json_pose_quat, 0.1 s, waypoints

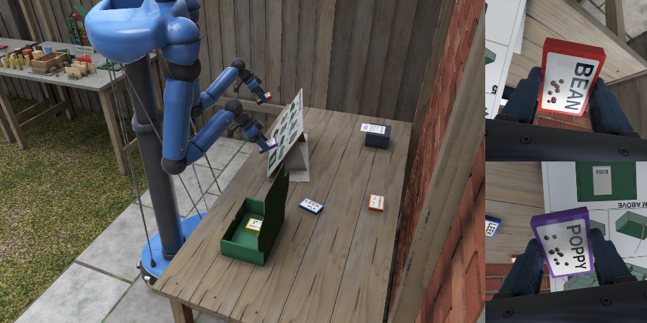R 372 -109 180, 57 0 -82, 0 100 0, 54. L 432 360 180, 57 0 -82, 0 100 0, 54. Base. Camera 173 -1486 1057, 6 82 -57, 99 -10 -4
{"right": {"position": [0.372, -0.109, 0.180], "rotation": [0.298, 0.001, 0.954, 0.001], "gripper": 0.054}, "left": {"position": [0.432, 0.360, 0.180], "rotation": [0.300, 0.001, 0.954, 0.000], "gripper": 0.054}, "base": [0.000, 0.000, 0.000]}

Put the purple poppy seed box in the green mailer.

{"right": {"position": [0.371, -0.109, 0.180], "rotation": [0.298, -0.001, 0.955, -0.001], "gripper": 0.052}, "left": {"position": [0.433, 0.361, 0.180], "gripper": 0.052}, "base": [-0.008, -0.015, -0.033]}
